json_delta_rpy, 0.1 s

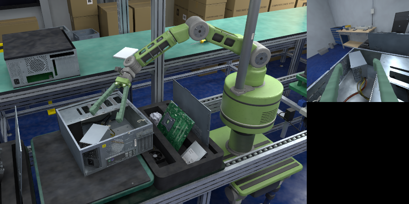R 65 921 1059, -55 69 -47, 78 62 0, 131. Camera -1045 1199 1846, 76 -37 -53, -44 -90 0

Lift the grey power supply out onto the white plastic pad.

{"arm": {"position": {"x": -8.3, "y": 11.4, "z": -8.5}}}
